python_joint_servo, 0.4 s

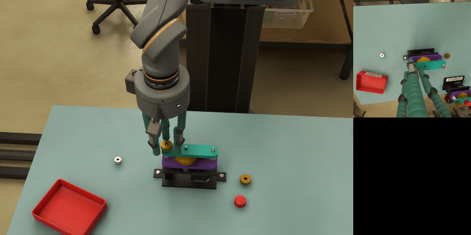R joints -4 24 40 92 -15 57 106, 599 -127 117, -1 0 -100, -62 78 1, 35. Torso joints 817. Base. Camera 1155 -46 857, -65 -7 -76, -8 100 -2
arm.servo_j([-0.065, 0.410, 0.698, 1.602, -0.263, 0.991, 1.857])
arm.gripper.move(0.035)
torso.move(0.817)
base.move(0.000, 0.000, 0.000)

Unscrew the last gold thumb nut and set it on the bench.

arm.servo_j([0.001, 0.316, 0.682, 1.633, -0.262, 0.970, 1.367])
arm.gripper.move(0.020)
